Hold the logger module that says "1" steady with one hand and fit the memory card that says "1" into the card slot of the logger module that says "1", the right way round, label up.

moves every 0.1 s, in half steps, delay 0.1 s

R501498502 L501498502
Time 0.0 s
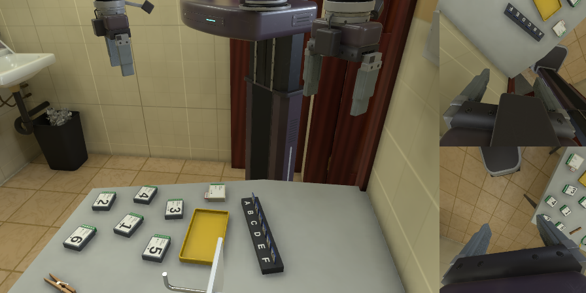C530 R437554443500600499551500414094e457447488 L550551373500600500448500585094e540437412

R501502502 L501502502
R500512504e500512500 L500510504e500514500
R500524504e501526502 L500522504e501526502
R502534504e501536502 L501532502e500536500
R501540502e501542497 L501542502e502542495
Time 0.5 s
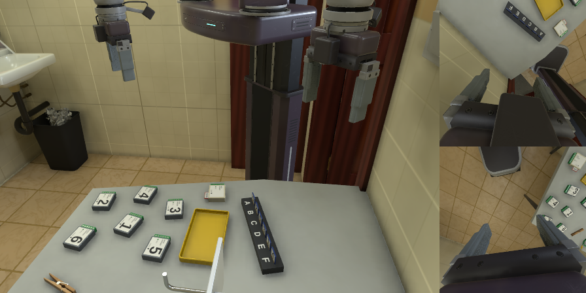C530 R437559443500600499551500414094e457452488 L550556373500600500448500585094e540442412

R501550502e497546495 L501550502e503548492
R499546503e498544496 L501544502e501544497
R499542503e500542500 L499540503e500542500
R500538504e501542502 L500538504e500542500
R502538504e503542501 L502538504e500542500
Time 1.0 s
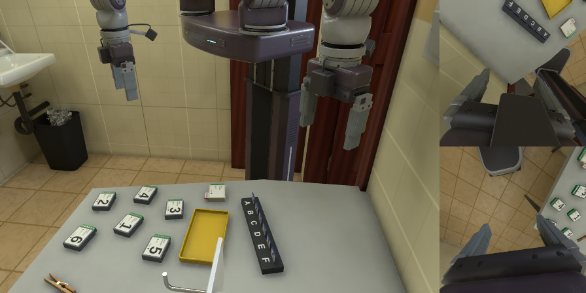C530 R437571442500600500551500414094e457462487 L550568373500600500448500585094e540452411

R501540502e502542499 L502540504e500542500
R501540502e501542497 L501540502e500542500
R501540502e500540500 L501538502e500542500
R501538502e501540502 L499536503e500540500
R500538504e500540500 L499538503e500540500
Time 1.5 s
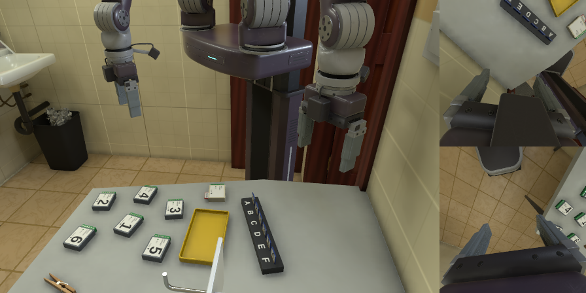C530 R437582442500600500551500414094e457474487 L550579373500600500448500585094e541463411

R500540504e500540500 L501540502e501542497
R501536502e500540500 L501536502e502540499
R501538502e502540499 L500538504e500540500
R501536502e500538500 L500536504e501540502
R501528502e502534504 L501526502e500534504
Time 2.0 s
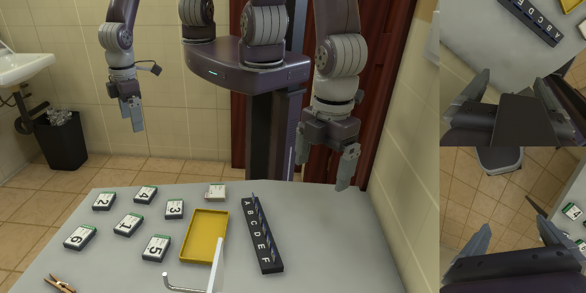C530 R437593443500600500551500414094e457485487 L550590373500600500448500585094e540474411

R501516502e503522505 L501514502e500522504
hold
hold
hold
hold
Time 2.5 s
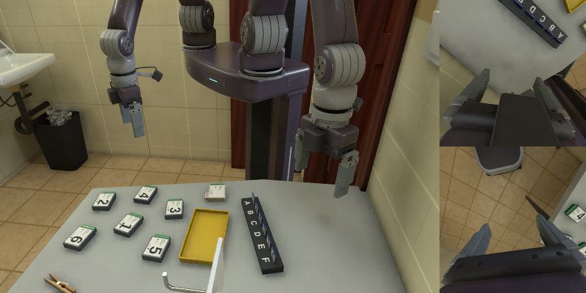C530 R437596442500600499551500414094e457490488 L550593373500600500448500585094e540479412

hold
R502500495498484501500 L485500496500486496500
R504502485496466502497 L466500490499472489500
R507504472495450504500 L447500483499460485500
R508504465494438505500 L435500480498450481500
R509502464494432505500 L430502479495444480500
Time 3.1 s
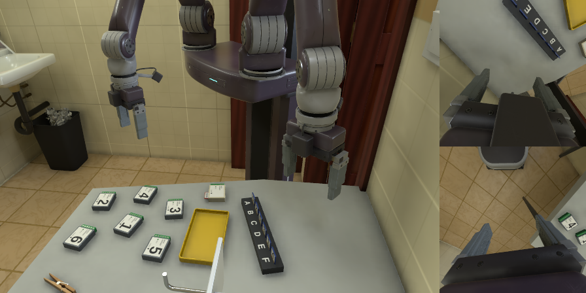C530 R438597439498600497570499428091e458491486 L543593371507600501433504574094e534480411

R509502464495432507496 L430502479492442479500
R509502463493432508500 L429500477491442478500
R509504463493434508500 L429500477490442478500
R509504464495434509500 L430500479486444480500
R511502463494432512496 L432502480483446479500
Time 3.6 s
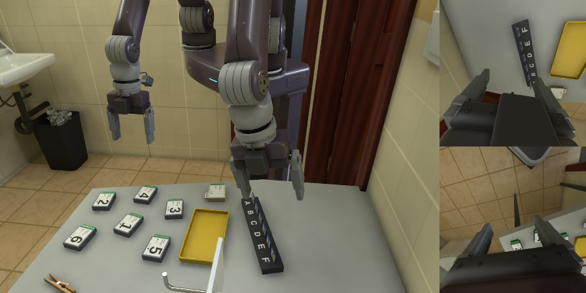C530 R440598428495599490599503485087e460494483 L523594364527596503408525528094e517486406

R510502466495432513500 L447510483485454483500
R509502464495434513497 L465518488489466487500
R511504463497434512500 L484524494492480493500
R510502462498434514500 L500524500494490496500
R509502464496434515500 L504514503
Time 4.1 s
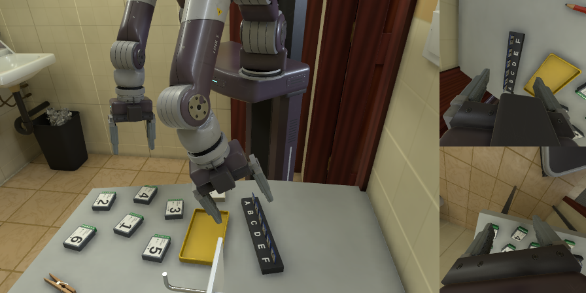C530 R443599417492598483587515548080e463498478 L511598359540591506409541489094e505496401

R510502466497434517496
R509502464498434519500
R509504464498434519500 L501498502
R509504464498434519500
R509502463499434521496
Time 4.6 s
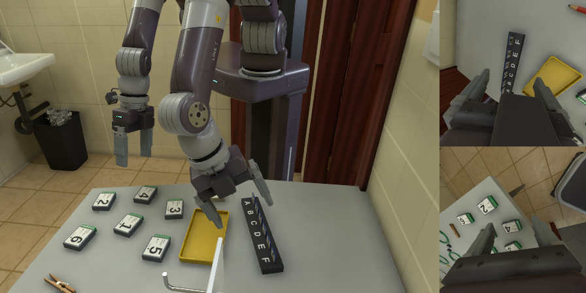C530 R446601405489596475531527591076e465504474 L511600359541591505410541487094e505497400

R509502464501436520500
R511502463500436522500
R511502463500436522500
R509502464501436524496
R509502464501436524500
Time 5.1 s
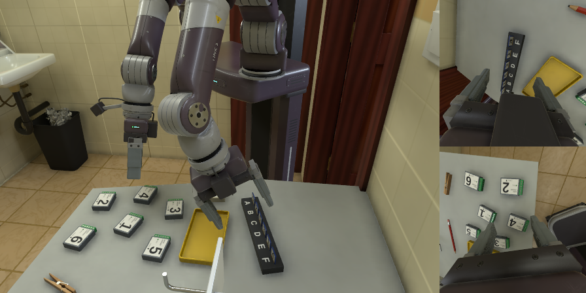C530 R448602395486594469467525591068e468510470 L511600359540591505410541488094e505497400

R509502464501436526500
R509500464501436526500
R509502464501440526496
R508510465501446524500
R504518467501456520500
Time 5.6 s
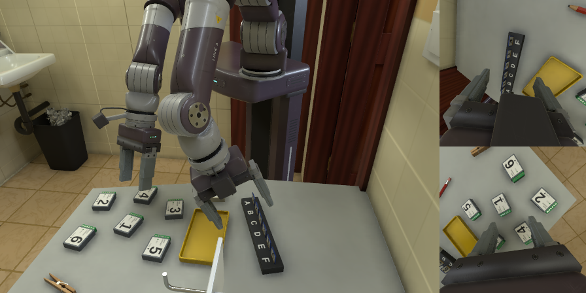C530 R451603384483591462417508556064e470518466 L511600359540591505410541488094e505497400

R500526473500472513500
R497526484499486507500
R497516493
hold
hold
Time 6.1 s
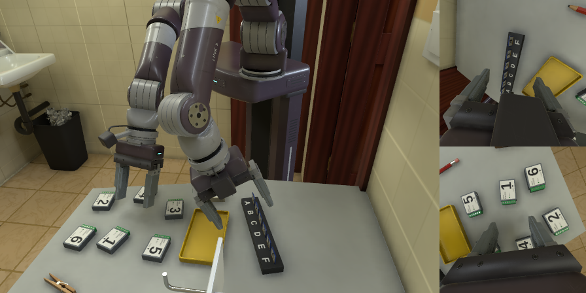C530 R451609378483590460408499539064e470527464 L511600359540591505410541488094e505497400

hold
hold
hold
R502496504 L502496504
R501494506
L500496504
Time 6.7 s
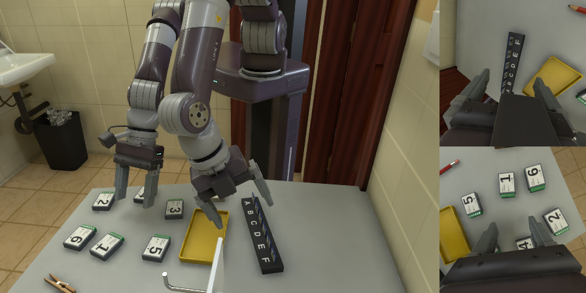C530 R451609378483590460408500539064e470527464 L511600359540591505410541488094e505497400

hold
hold
R501498502
R499496498496502502500 L506496499500500504494
R496492491489502505500 L513496496500500513500
R493488481482504509500 L522494491497500521485
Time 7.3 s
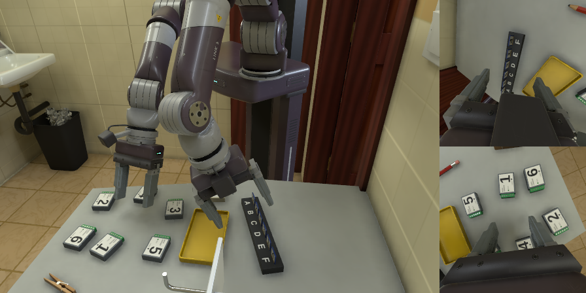C530 R450608378481589458408500540064e470526464 L512600359538592505408538488088e507496400

R490484474477506511500 L528490489496500529500
R487480469473506513500 L531490487496500533489
R488478466471506514500 L532490484495500536500
R488478466469506515500 L530488483493500532494
R490478465469506515500 L525490488494500525500
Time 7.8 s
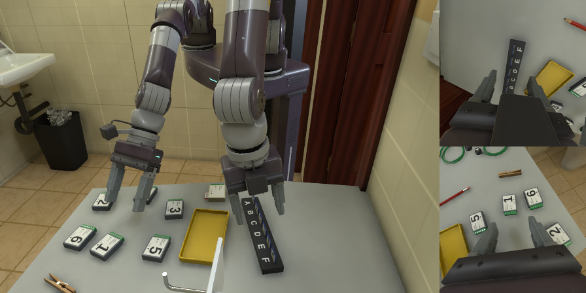C530 R447604369470575441411499545064e472530466 L520598354510599502401510487060e521490401

R491480471473504513500 L515492495497500517500
R490484478478504510500 L506494499
R494488487486504507500
hold
R501496502
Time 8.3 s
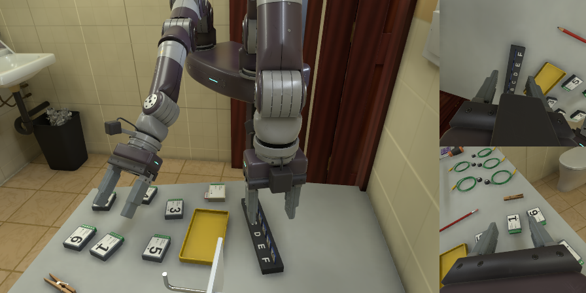C530 R445600363461559430412500548064e474540468 L523597353500600500401500487060e525489401

hold
hold
R499502503e500510500 L499504503e501508497
R499516503e500522500 L501516502e501522497
R502532504e500536500 L501532502e501536497
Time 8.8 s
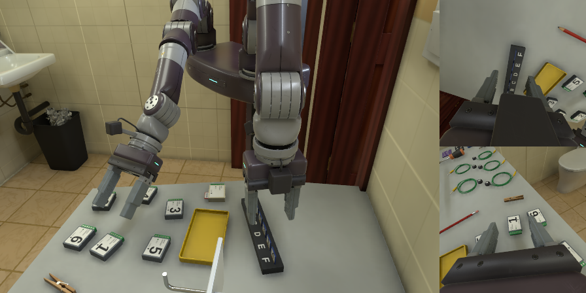C530 R445602363461559429412500548064e474542468 L523599353500600500401500487060e525491401

R502538504e500542500 L501538502e501542497
R501536502e500540500 L501534502e500540500
R499526503e499530498 L500524504e501532502
L500508504
R502496504
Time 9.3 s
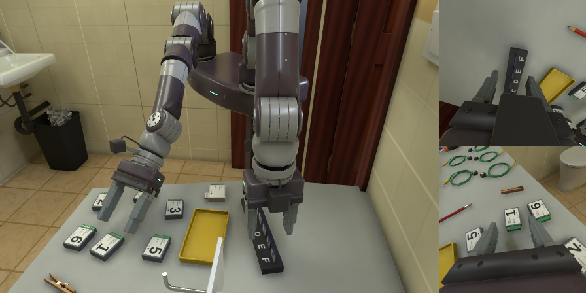C530 R444610362461559429412500548064e474550468 L522607353500600500401500487060e525499402

hold
hold
hold
R496504497498498501496 L501504502500500500491
R494508492498498501492 L501508502500498500477
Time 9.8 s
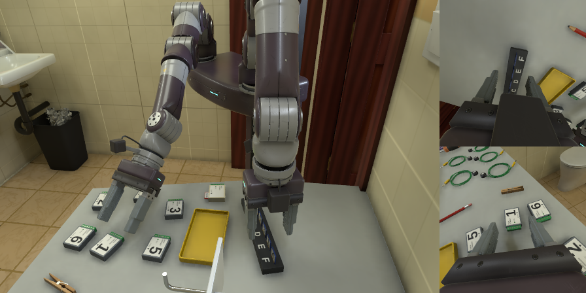C530 R445610362461559429412500548064e474550468 L523607353500600500401500487059e525499401

R494512487 L500512500
R493516486 L500514500498500501488
R492514488 L501516502
R495512494500500500493 L502514504500500500490
R496506497
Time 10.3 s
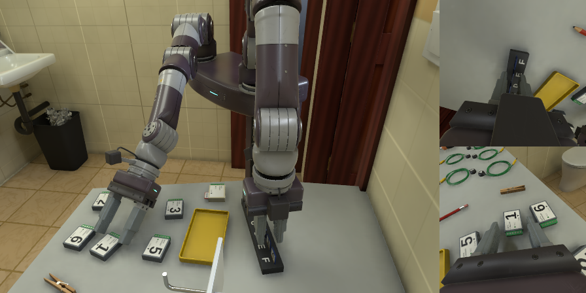C530 R442615358461559429412500548049e472558464 L523612353500600500401500486015e525502399

L501500502
hold
hold
R502498504
R502498504499500498460 L500498504500500500485
R502496504499500498460
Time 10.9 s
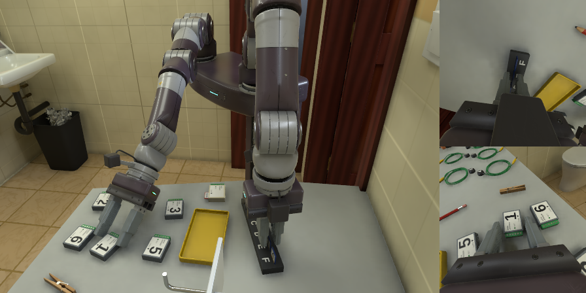C530 R442616358462559429412500548049e472558464 L523612353500600500401500486013e525503399

R500496504500500500460 L501498502
L501498502
hold
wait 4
R503496505
hold
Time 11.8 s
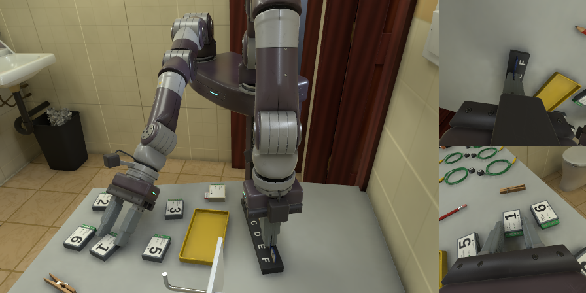C530 R442616358462559429412500548039e472558464 L523612353500600500401500486001e525503399

hold
hold
R500486504 L502488504
R500472504 L500474504
R501456506 L500458504
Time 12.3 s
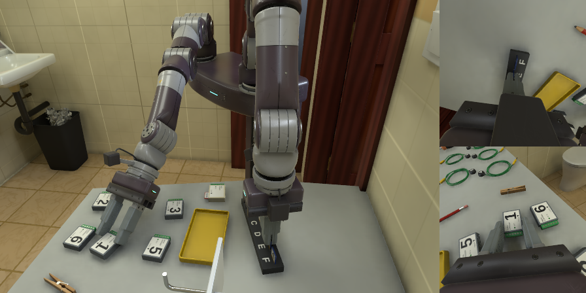C530 R442614358462559429412500547039e472557464 L523611353500600500401500486001e525502399

R502448508 L495450504499504503500
R502450508497504495500 L487454504500514504500
R501458506493508486500 L477462507501524506500
R501474506488514470500 L466474508501532511500
R501486506482520458500 L460482508500538513500
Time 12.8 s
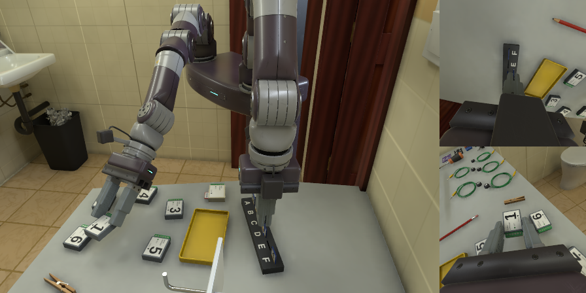C530 R442602358463559428415509551039e472545465 L519600354496600500400496499001e525495404

R502492508479524448500 L458484509498540514500
R503494510477524444500 L459484511498540514500
R501496511479526443500 L459484511496540515500
R501498511482526444500 L460486508496540515500
R502498508485522452500 L466488508495534513500
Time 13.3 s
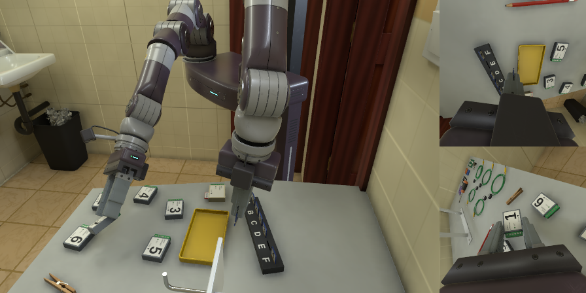C530 R442601360478560423451561562039e467539468 L506596356482598502410483541001e522493407

R503496505491516462500 L473490509496526511500
R503496505492514466500 L477490507495522509500
R500496509491516467500 L477490507495522509500
R500496509492516466500 L477490507495522509500
R503496507493514463500 L475490508495524509500
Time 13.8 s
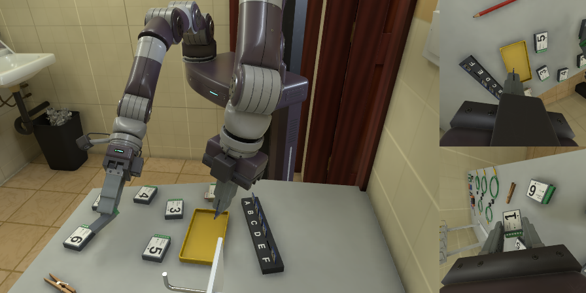C530 R442601361485559420485578560039e464530465 L499594357475597503424478561001e521493408

R504498509494514461500 L472488507494526510500
R502496508493520450500 L467486509493530512500
R500496509492524442500 L461484510489536514500
R503498512493524439500 L459484511487538515500
R502496513496526437500 L459484511488538517500
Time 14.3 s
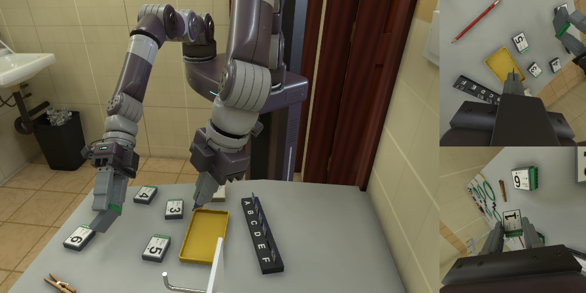C530 R443601362498557418534577553039e459529466 L489591359465594504449477583001e519492409

R501494511499526438500 L460484508488536517500
R503494510499524438500 L458484509485536516500
R503496510501524437500 L458484509484536517500
R501496511503524437500 L459484511484536517500
R500496509505522437500 L461484510484536517500
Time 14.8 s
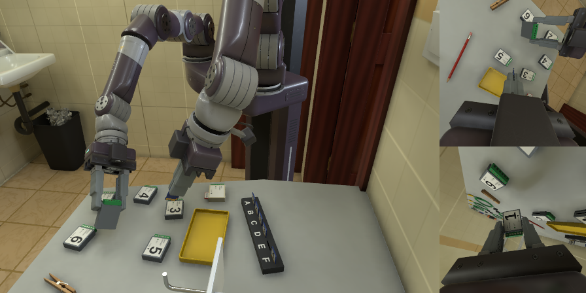C530 R443600364513554417583541539039e455530467 L477587361453588506484485598001e517493410

R503496510506522439500 L461482510482534518500
R503496510508522438500 L460482508479534517500
R501494511510522438500 L461484510481534516500
R501494511512520438500 L459486511481532516500
R500494509514520438500 L461494510483528515500
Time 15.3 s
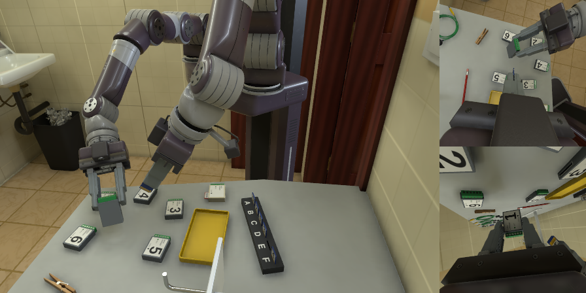C530 R443600366527550418596483521039e450533468 L466583363443582508518503598001e514494411

R501496511516520437500 L461506510486520511500
R503496510517520438500 L464518509491512509500
R501494511518518440500 L472524507
R501496511518516445500 L480522505
R502494508515512453500 L491510504
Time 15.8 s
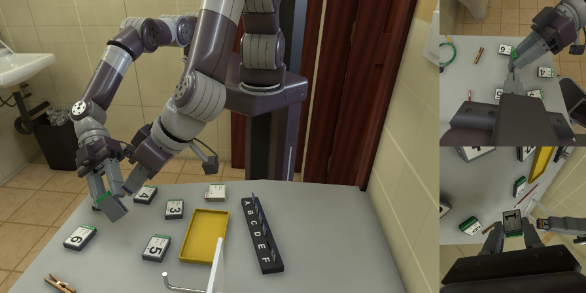C530 R443599368540545420573432498039e446538469 L457588364439579509528511595001e510498409

R501496506510510466500
L502498504
hold
R502498504500500500500
hold
hold
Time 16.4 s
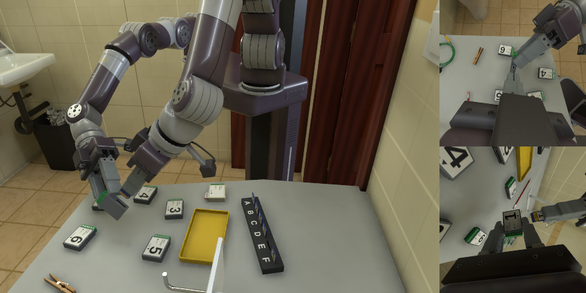C530 R443599369543543420561422491039e445540470 L457589364439579509528511596001e510498409

L499504503
L497510504501500502500
L495514504
L493518503499500503500
L491516504
L491512504
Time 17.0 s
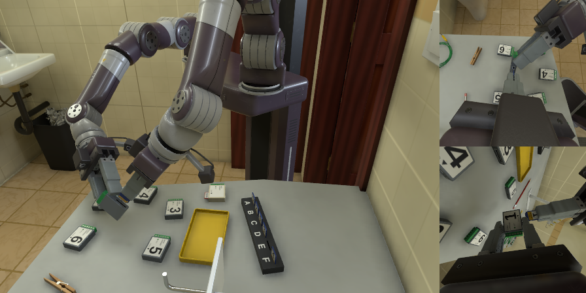C530 R443599369543543420561422491039e445540469 L455592364438578509528511596001e509501407

L489514505500500500500
L487514504
L488514503
L488512503
L491510504
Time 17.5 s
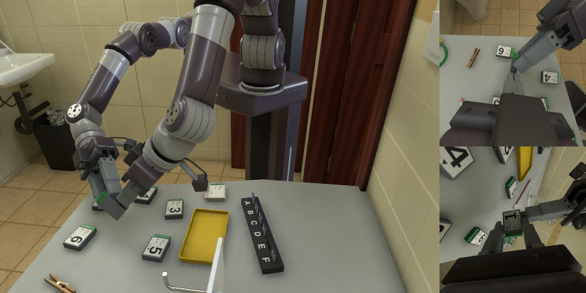C530 R443599369543543420562422491039e445540469 L452597365438578509528511595001e507504406

L493506503
hold
L499500503
R504494503
hold
L499498503500500500513
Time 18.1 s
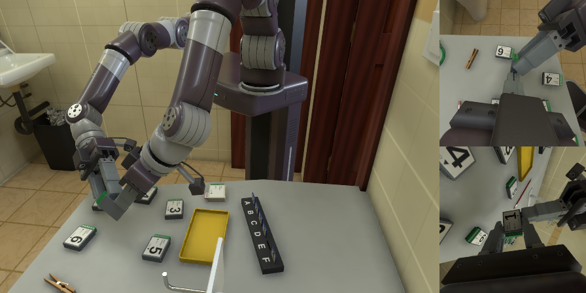C530 R443599369542543421562422490039e445540469 L451598365438578509528511595001e506505406

hold
hold
R501496502499500498500
L500498504500500500504
L502498504
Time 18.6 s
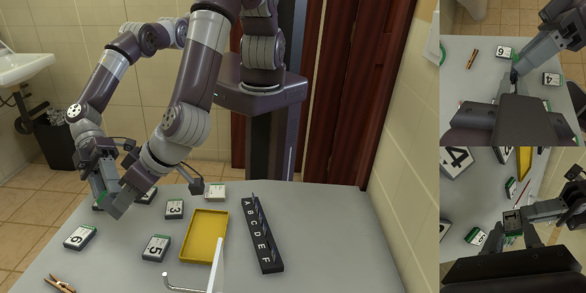C530 R443599369543543421561421491039e445540470 L451598365438578509527511596017e506505406

L504494505
L511486504
L516476501
L522464500
L526456499500500500504
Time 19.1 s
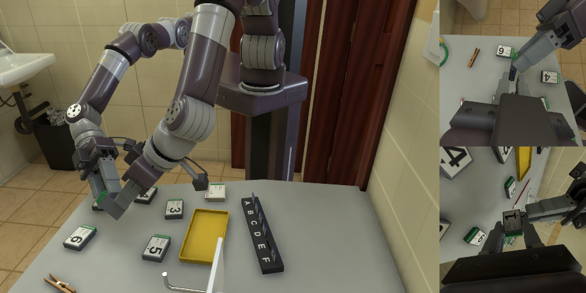C530 R443599369543543420561421491039e445541470 L454594365438578509528511595018e508502407

L526456499
R502498504 L521462498
L512478501
hold
hold
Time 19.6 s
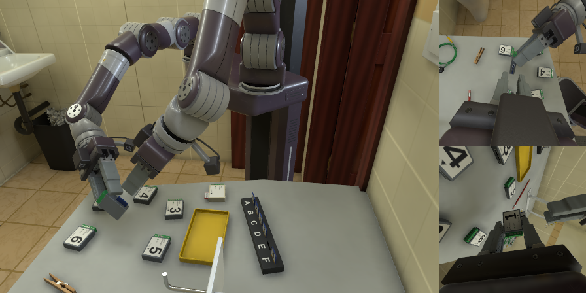C530 R443599369543543420561421491039e445541469 L458587364438578509527511596022e512497409

R502498504494496516500 L521490498500500496500
R502500504489490532500 L547480495497500490504
R503498501485486547500 L568472494497502484500
R503498501481484558500 L584466490496500478540
R503500501479482561500 L592468489496500473540
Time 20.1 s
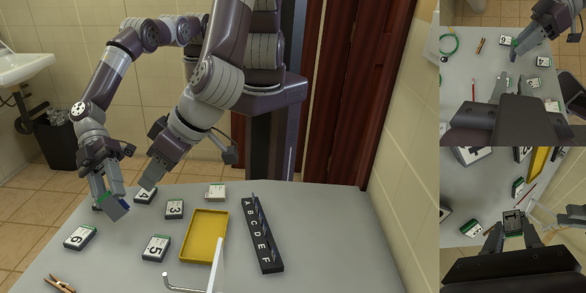C530 R443599368536547419584446506039e447536469 L472581362447584507529510595056e517492412

R503502501482482560500 L588474489498500472515
R500500500490490538500 L555484494498500481500
hold
R502498504499498503500 L504498503501500497523
R501498502494492521500 L518494500499500494500
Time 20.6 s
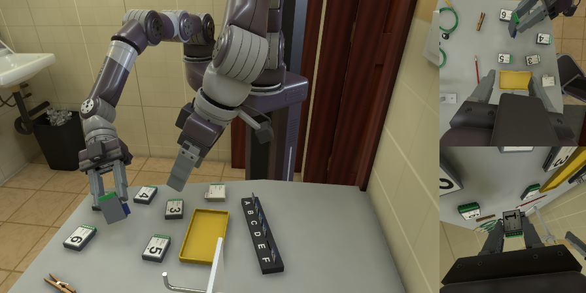C530 R444600368529549418595473517039e449533469 L484578360458591506530508595085e520489414

R503498501490484547500 L540488496497500486500
R504498500488480562500 L537488498498500487500
R503500501489478565500
R501500502491478564500
R501500502493476563500
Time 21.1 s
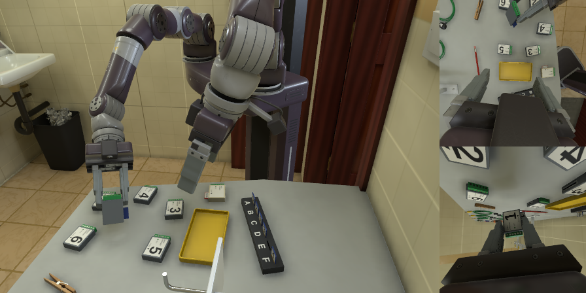C530 R444600367518553417592521534039e453529468 L490577359465593505530506595094e521488415

R503500501496476564500
R503500501497476566500
R503500501498476565500
R503500501500474564500
R503500501502474564500
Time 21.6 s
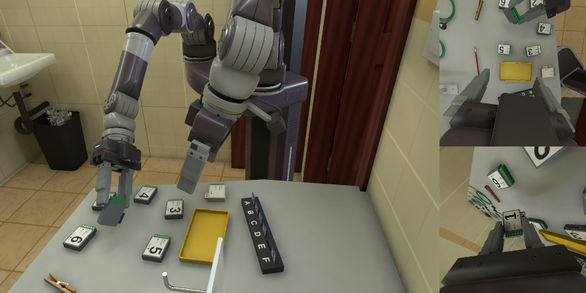C530 R444601367502557418547572551039e459526468 L490577359465594505530506595094e521488415

R503500501505474564500
R504500503507472565500
R501498502509472565500
R503498501510472562500
R503498501511474564500
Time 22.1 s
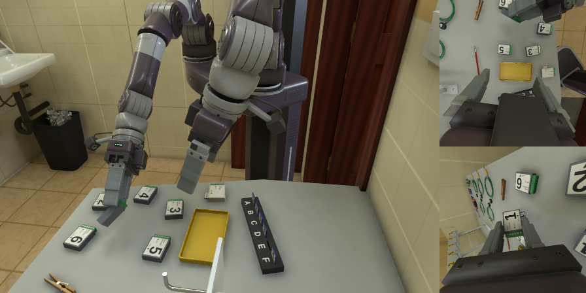C530 R445602366489559420491579560039e464529469 L490577359465594505530506595094e521488415

R503498501513474563500e523534511
R501498502516472561500
R500500500518472560500
R501500502520472559500
R503498501522472558500
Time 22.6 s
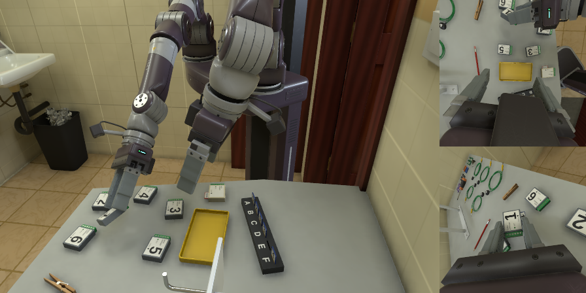C530 R445602366474560425435547560039e469535471 L490577359465594505530506595094e521487415

R504500503521474557500
R502510504519478549500
R503522501516484537500
R501536502509490522500
R501542502
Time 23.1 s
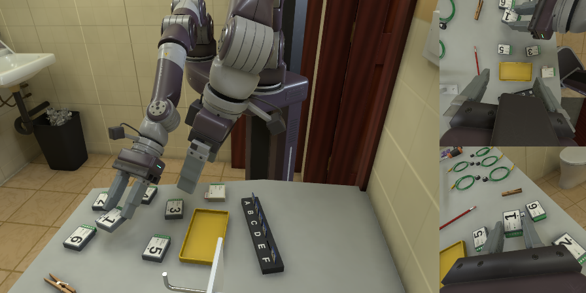C530 R445606365462559429413502549039e473537467 L490577359465594505530506595094e521487415

R502540504501498502500
R502532504
R502520504
R500512504498500501510
hold
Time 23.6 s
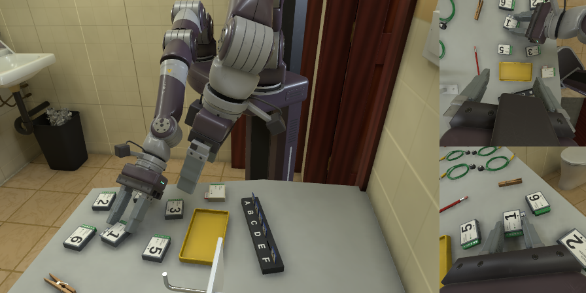C530 R445615365462559429412500547039e474546466 L490577359465594505530506595094e521487415

hold
R501498502
R502498504499500498504
R503492507
R504484509500500500505
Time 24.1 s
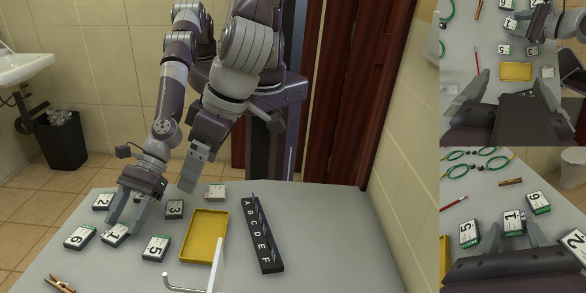C530 R445616366462559429412500547053e474547467 L490577359465594505530506595094e521487415

R510468520
R516450532500500500523
R521434543
R525426552500500500513
R524432550
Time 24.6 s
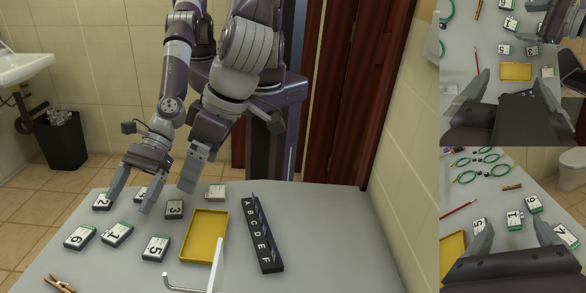C530 R450601374462558428412501547094e476530475 L490577359465593505530506595094e521487415

R520444541
R512466525
hold
R499498503 L501498502
hold
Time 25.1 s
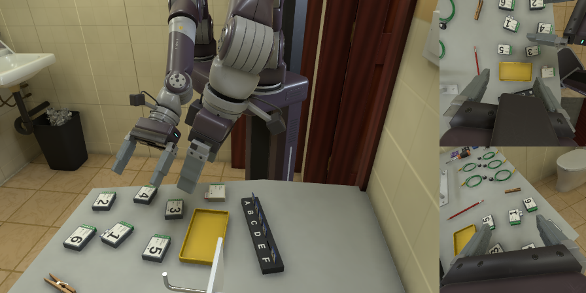C530 R453594380462559428412500547094e478522480 L490577359465594505530506595094e521487415

hold
hold
hold
L500496504
hold
